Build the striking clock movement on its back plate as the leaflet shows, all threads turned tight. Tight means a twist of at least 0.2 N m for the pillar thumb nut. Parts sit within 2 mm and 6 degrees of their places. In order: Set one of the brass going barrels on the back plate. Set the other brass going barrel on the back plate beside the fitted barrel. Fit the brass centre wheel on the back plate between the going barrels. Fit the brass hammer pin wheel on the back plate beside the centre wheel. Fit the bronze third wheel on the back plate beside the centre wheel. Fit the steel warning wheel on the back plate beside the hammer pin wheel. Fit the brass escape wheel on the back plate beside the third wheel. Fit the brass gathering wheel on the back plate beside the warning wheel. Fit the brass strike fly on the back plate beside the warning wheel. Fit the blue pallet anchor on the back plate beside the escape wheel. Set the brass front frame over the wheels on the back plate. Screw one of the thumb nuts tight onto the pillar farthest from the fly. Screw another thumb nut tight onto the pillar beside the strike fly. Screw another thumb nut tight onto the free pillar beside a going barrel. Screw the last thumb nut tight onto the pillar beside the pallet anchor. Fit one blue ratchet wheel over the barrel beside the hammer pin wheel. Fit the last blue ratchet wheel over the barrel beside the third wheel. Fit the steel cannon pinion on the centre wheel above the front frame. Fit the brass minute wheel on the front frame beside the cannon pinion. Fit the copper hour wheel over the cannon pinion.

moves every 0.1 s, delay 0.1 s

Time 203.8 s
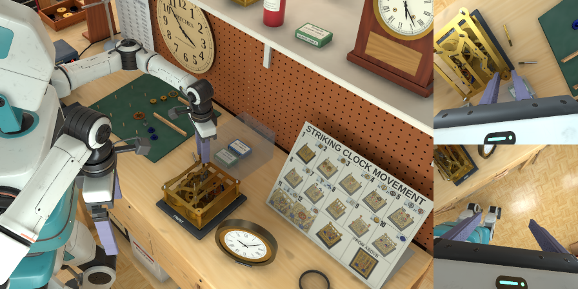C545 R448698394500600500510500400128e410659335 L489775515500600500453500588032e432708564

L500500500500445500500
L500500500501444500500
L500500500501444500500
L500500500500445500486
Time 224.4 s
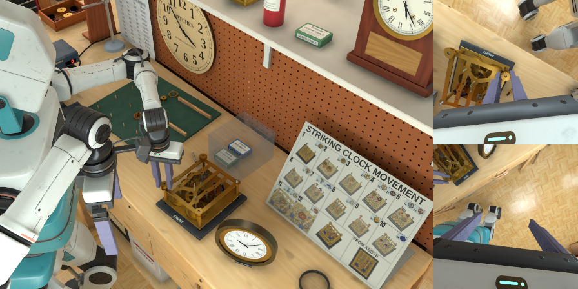C545 R448698394500600500510500400128e410660336 L460774484500600500402500520024e438712556

L500501500501522500500
L500501500500542501500
L500501500500552501500
L500501500500554500500
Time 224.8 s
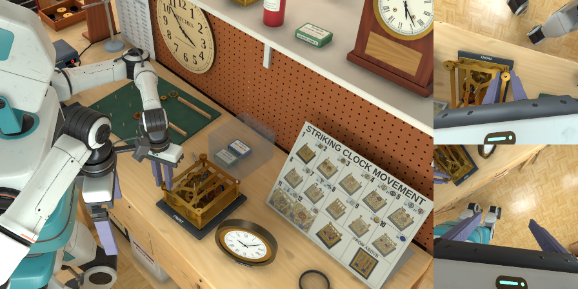C545 R448698394500600500510500400128e410660336 L460774484500600500413500550024e438712556

L500501500500554500500
L500501500500553500500
L500501500500554500500
L500501500500554500500
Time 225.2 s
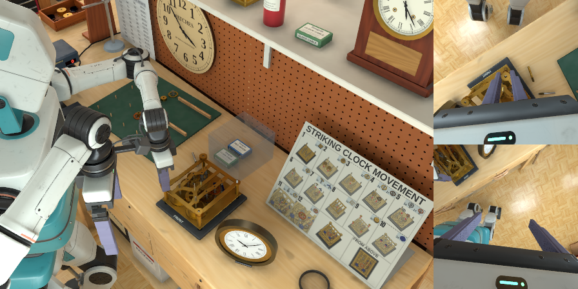C545 R448698394500600500510500400128e410660336 L460774484500600500475500597024e438711556

L500501500500554500500e500495501
L500501500500554500500
L500501500500554500500
L500501500500554500500
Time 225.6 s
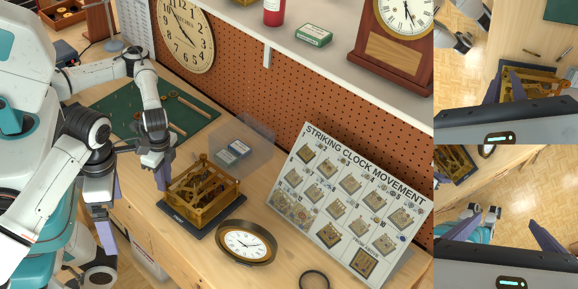C545 R448698394500600500510500400128e410660336 L460774484500600500553500585024e438710556

L500501500500554500500
L500501500500553500500
L500501500500553500500
L500501500501554500500
